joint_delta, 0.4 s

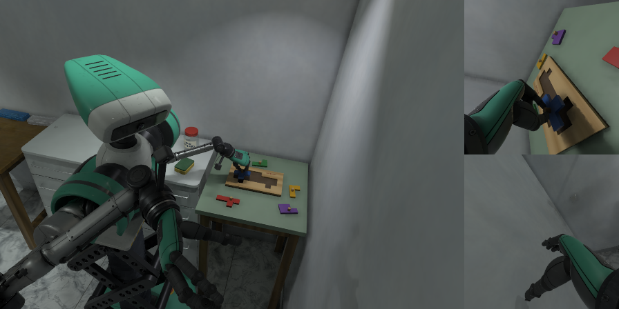R joints 39 103 10 135 -132 96 -33, 405 -413 651, 97 -11 -23, -9 -99 8, 96, tips 15 -12 123, 21 106 124, 4 106 125, -13 107 122, -28 104 102. L joints -20 14 38 117 27 -56 -36, 346 526 73, 9 42 -90, -100 5 -8, 3, tips 15 -33 124, 16 -57 126, 6 -45 63, -10 -42 56, -22 -42 51. Torso joints 300. Base. Camera 431 -705 1097, -9 79 -61, 98 18 8

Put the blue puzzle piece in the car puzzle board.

L500498496490498511495497t501489497i502511497m500501500r500500500l501501500 B500500500
